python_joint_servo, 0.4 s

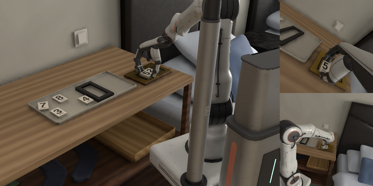R joints 17 -1 122 34 44 -77, 562 -28 40, -1 12 -99, 95 32 2, 55, tips 21 28 176, 33 104 178, 9 105 178, -15 61 79, -31 59 72. Torso joints 329. Base. Camera -770 776 785, 76 -44 -48, -49 -87 1
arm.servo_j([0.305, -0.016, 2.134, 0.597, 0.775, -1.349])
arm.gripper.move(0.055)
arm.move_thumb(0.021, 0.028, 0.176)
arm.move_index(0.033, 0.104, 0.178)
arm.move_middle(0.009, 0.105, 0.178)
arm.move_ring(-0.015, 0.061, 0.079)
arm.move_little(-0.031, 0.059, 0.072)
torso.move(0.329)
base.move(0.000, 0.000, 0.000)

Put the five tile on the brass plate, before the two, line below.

arm.servo_j([0.299, -0.002, 2.114, 0.554, 0.783, -1.312])
arm.gripper.move(0.040)
arm.move_thumb(0.020, 0.038, 0.176)
arm.move_index(0.034, 0.100, 0.178)
arm.move_middle(0.009, 0.099, 0.176)
